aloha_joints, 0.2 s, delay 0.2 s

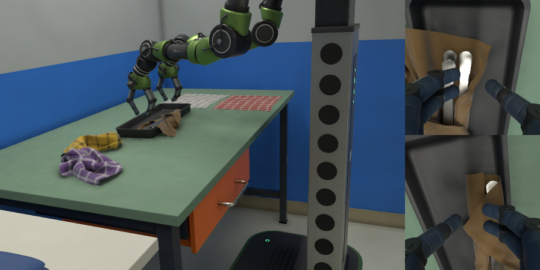R joints -14 9 83 -9 -52 -166, 577 -114 885, 0 0 -100, -100 -4 0, 24, tips 0 -21 146, 12 20 146, -12 20 146. L joints -14 8 83 -14 -53 -158, 569 116 878, -1 0 -100, 100 5 -1, 30, tips 0 24 145, 12 -23 147, -12 -23 147. Torso joints 762. Base. Camera -269 1350 1204, 41 -87 -28, -91 -42 -5
[-0.253, 0.137, 1.442, -0.243, -0.923, -2.752, 0.24, 0.000, 0.024, 0.145, 0.012, -0.023, 0.147, -0.012, -0.023, 0.147, -0.239, 0.151, 1.446, -0.158, -0.916, -2.891, 0.19, 0.000, -0.021, 0.146, 0.012, 0.020, 0.146, -0.012, 0.020, 0.146, 0.762, 0.000, 0.000, 0.000]

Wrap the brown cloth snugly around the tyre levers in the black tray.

[-0.253, 0.157, 1.416, -0.245, -0.916, -2.750, 0.24, 0.000, 0.024, 0.145, 0.012, -0.023, 0.146, -0.012, -0.023, 0.147, -0.229, 0.157, 1.435, -0.151, -0.908, -2.903, 0.19, 0.000, -0.021, 0.146, 0.012, 0.020, 0.146, -0.012, 0.021, 0.147, 0.762, 0.000, 0.000, 0.000]
